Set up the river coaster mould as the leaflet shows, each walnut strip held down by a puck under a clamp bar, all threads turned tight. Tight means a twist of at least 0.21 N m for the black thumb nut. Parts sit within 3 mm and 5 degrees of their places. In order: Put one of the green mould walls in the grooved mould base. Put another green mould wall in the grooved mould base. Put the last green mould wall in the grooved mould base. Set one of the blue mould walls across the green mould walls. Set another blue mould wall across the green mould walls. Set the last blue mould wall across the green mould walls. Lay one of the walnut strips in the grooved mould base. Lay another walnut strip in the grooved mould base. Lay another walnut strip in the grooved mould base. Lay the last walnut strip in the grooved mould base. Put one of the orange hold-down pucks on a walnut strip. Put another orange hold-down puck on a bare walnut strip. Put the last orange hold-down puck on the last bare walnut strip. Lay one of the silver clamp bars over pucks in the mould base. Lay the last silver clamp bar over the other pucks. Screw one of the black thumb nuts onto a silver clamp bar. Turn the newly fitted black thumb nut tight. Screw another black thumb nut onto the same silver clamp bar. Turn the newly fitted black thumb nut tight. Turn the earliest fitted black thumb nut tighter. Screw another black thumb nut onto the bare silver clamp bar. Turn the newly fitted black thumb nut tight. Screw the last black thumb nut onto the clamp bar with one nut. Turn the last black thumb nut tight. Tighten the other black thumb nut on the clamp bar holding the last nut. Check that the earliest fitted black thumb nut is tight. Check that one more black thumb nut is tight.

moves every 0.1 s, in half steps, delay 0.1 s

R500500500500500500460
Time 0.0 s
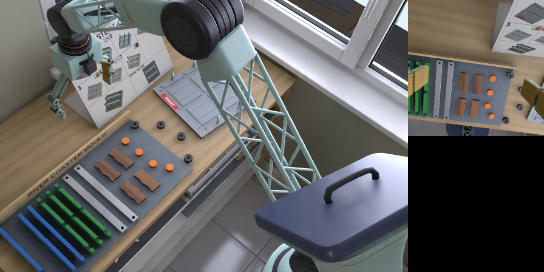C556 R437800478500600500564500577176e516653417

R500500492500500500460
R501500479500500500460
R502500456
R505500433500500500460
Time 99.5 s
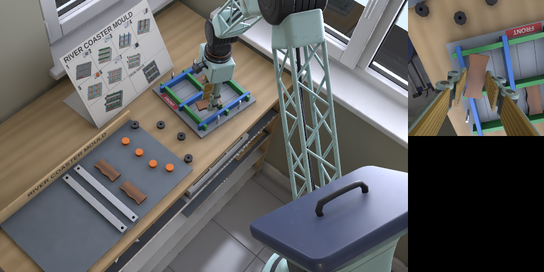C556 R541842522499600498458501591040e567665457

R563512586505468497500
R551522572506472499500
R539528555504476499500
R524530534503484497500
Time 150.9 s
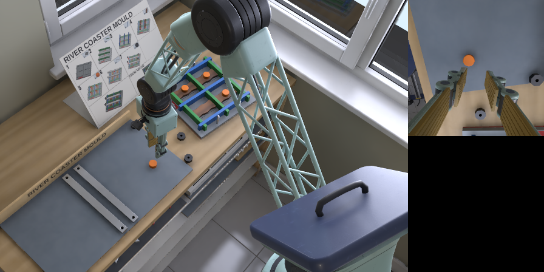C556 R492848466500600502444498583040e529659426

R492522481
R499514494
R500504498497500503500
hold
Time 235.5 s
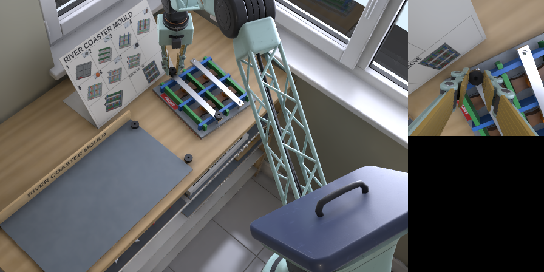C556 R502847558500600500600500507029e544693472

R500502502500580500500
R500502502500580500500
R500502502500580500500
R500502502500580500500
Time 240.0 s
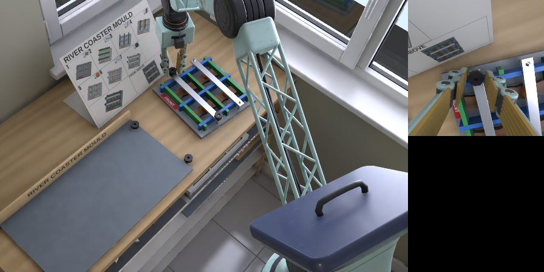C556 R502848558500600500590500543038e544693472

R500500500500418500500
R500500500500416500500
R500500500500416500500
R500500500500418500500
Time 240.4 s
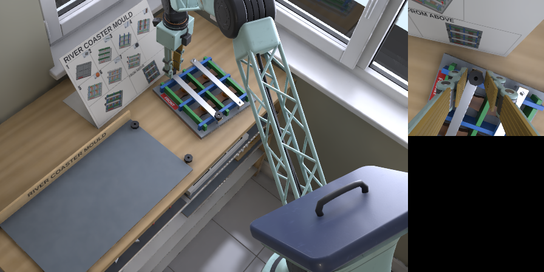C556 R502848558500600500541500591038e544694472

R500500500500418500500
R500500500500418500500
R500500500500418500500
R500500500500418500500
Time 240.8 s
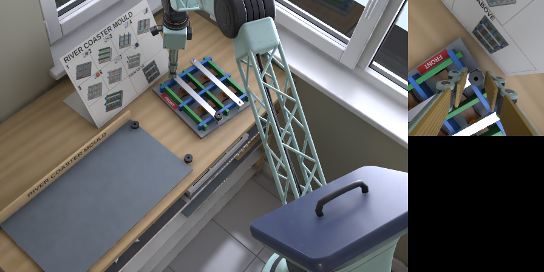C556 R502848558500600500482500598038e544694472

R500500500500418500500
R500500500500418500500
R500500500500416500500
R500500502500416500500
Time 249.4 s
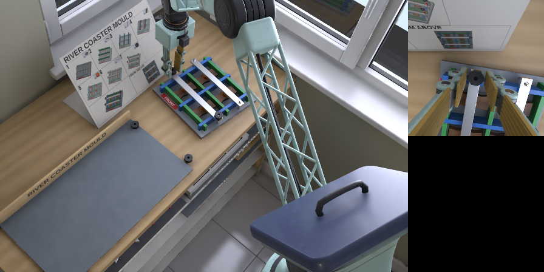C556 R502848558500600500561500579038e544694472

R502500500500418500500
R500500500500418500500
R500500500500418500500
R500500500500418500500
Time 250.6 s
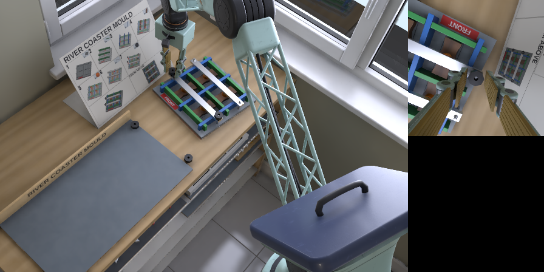C556 R502848558500600500407500537038e544694472

R500500500500454500500
hold
hold
R500500500500502500485
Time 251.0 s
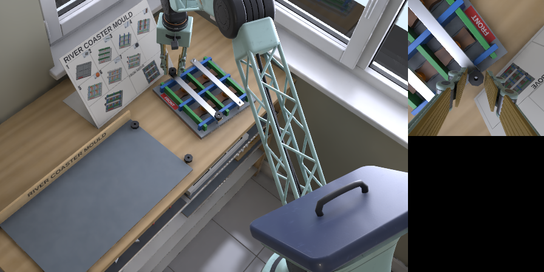C556 R502848558500600500400500509038e544694472

hold
hold
hold
hold
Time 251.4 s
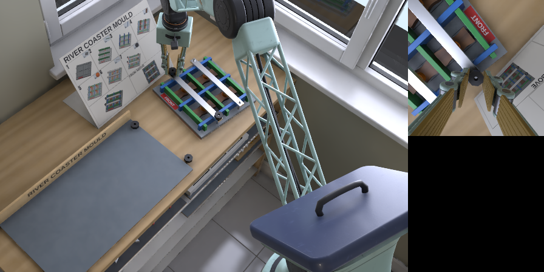C556 R502848558501600500400500510029e543694472

R500500500500522500492
R500500500500554500500
R500500500500576500500
R500500500500582500500
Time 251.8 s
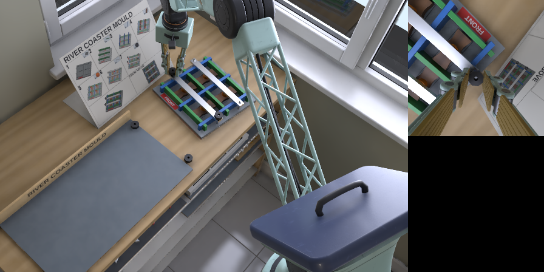C556 R502848558500600500406500535029e544694472

R500500500500582500500
R500500500500582500500
R500500500500584500500
R500500500500584500500
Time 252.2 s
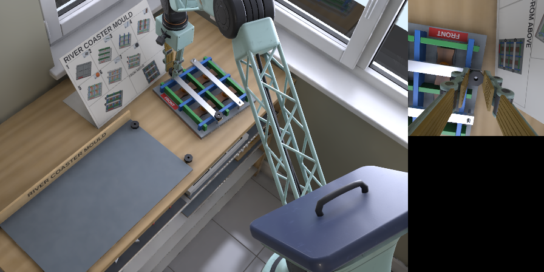C556 R502848558500600500444501583029e544694472

R500500500500582500500
R500500500500582500500
R500500500500582500500
R500500500500584500500
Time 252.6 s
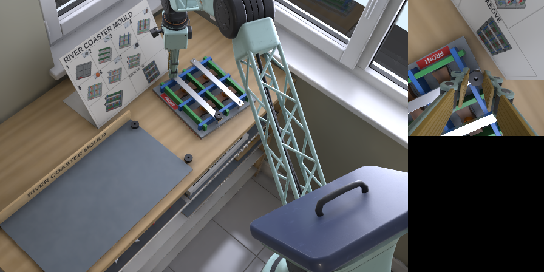C556 R502848558500600500502500600029e544694472

R500500500500584500500
R500500500500582500500
R500500500500582500500
R500500500500582500500
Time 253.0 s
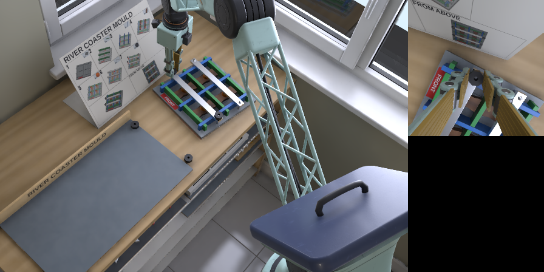C556 R502848558500600500553501585029e544694472

R500500500500582500500
R500500500500584500500
R500500500500584500500
R500500500500582500500
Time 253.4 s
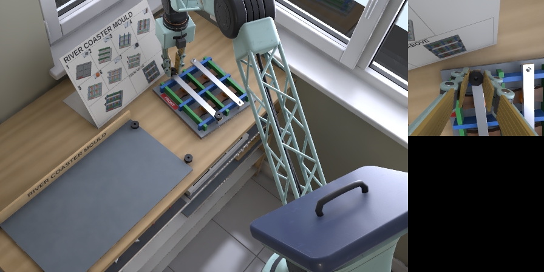C556 R502848558500600500595501531029e544694472

R500500500500582500500
R500500500500582500500
R500500500500584500500
R500500500500584500500
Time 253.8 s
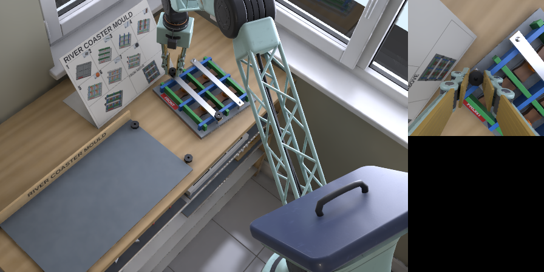C556 R502848558499600500596501471029e544693472

R500500500500582500500
R500500500500582500500
R500500500500582500500
R500500500500582500500
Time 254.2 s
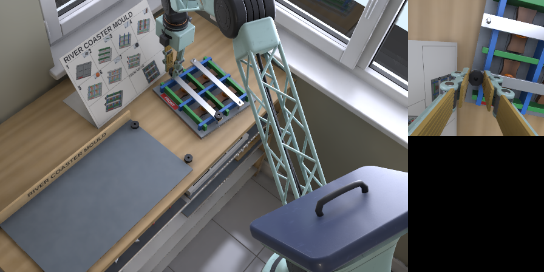C556 R502848558500600500561501421029e544693472

R500500500500582500500
R500500500500584500500
R500500500500584500500
R500500500500582500500
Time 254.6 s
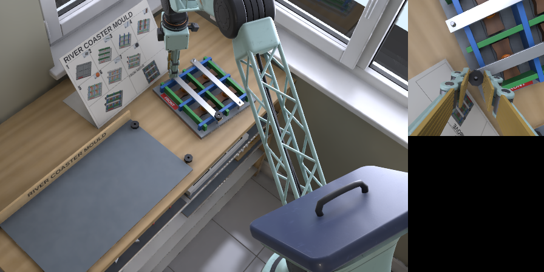C556 R502848558500600501504501400029e544694472

R500500500500582500500
R500500500500582500500
R500500500500584500500
R500500500500580500500
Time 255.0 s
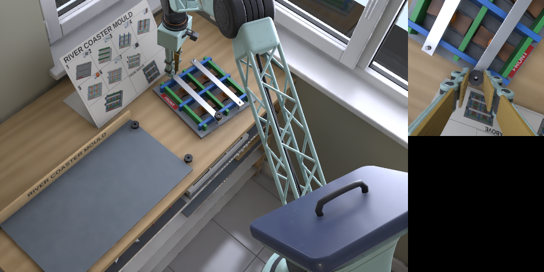C556 R502848558500600500446501416029e543694472

R500500500500552500500
hold
hold
hold
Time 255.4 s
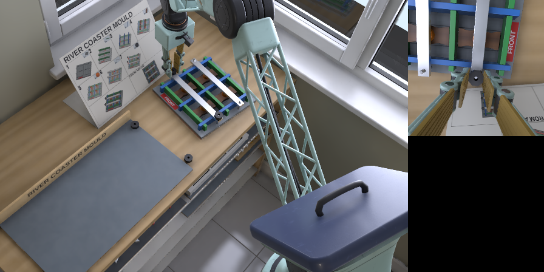C556 R502848558501600500423501436029e543694472

R500500500500500500510
R500500500500500500509
hold
hold
hold
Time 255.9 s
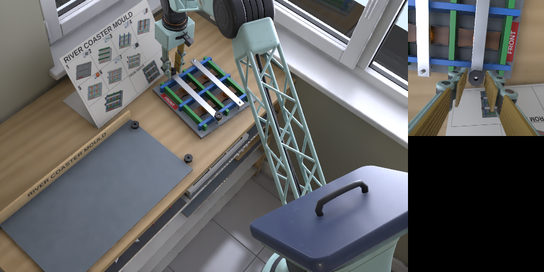C556 R502848558501600500423501436038e543694472

hold
R500500500500486500500
R500500500500452500500
R500500500500426500500
R500500500500418500500
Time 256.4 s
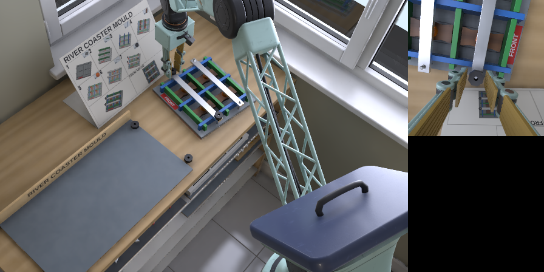C556 R502848558501600500439501421038e543694472

R500500500500418500500
R500500500500418500500
R500500500500416500500
R500500500498416500500
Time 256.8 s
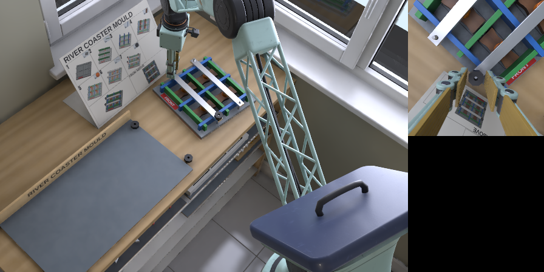C556 R502848558500600501488501401038e543694472

R500500500498418500500
R500500500500418500500
R500500500500418500500
R500500500500418500500
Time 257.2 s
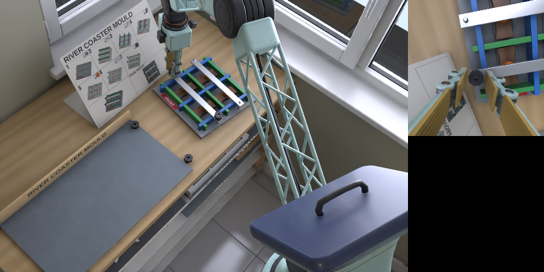C556 R502848558500600500555500416038e544694472

R500502502500418500500
R500500500500418500500
R500500500500418500500
R500500500500416500500
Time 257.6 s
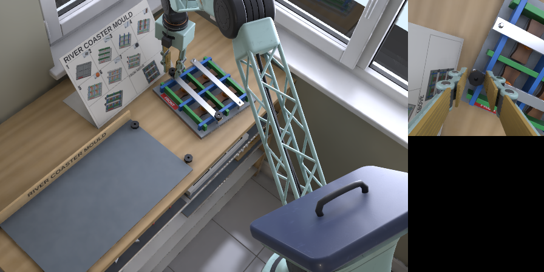C556 R502848558500600500590500456038e544694472

R500498500500416500500
R500500500500418500500
R500500500500418500500
R500500500500418500500
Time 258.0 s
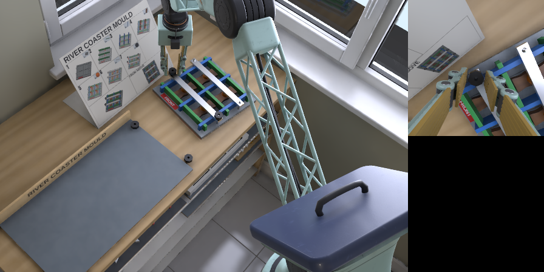C556 R502848558500600500597500524038e544694472

R500500500500418500500
R500500500500418500500
R500500500500418500500
R500500500500418500500
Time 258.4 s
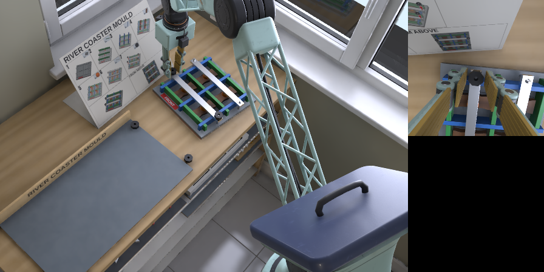C556 R502848558500600500566500575038e544694472

R500500500500418500500
R500500500500416500500
R500500500500416500500
R500500500500418500500
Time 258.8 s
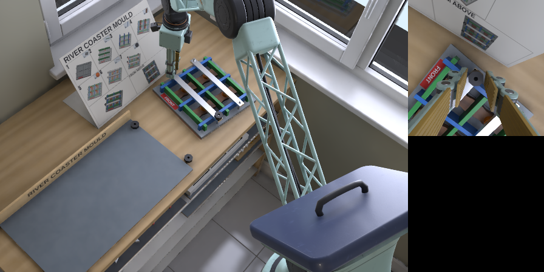C556 R502848558500600500518500598038e544694472

R500500500500418500500
R500500500500418500500
R500500500500418500500
R500500500500418500500
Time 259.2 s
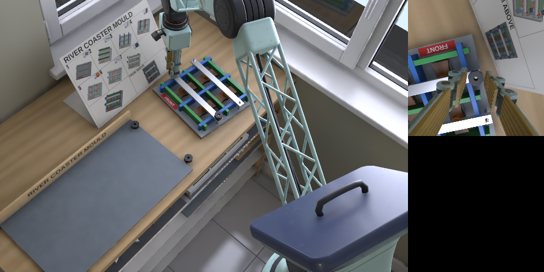C556 R502848558500600500458500591038e544694472

R500500500500416500500
R500500500500416500500
R500500500500418500500
R500500500500420500500
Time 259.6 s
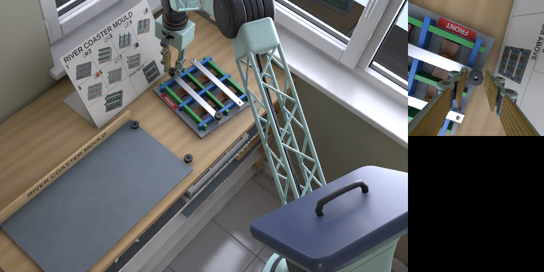C556 R502848558500600500413500549038e544694472

R500500500500442500500
R500500500500474500500
hold
hold
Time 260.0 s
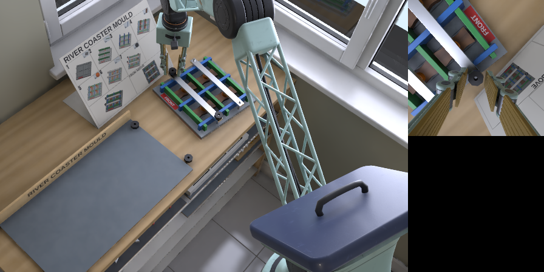C556 R502848558500600500400500509038e543694472

R500502500500502500485
hold
R500500500
hold
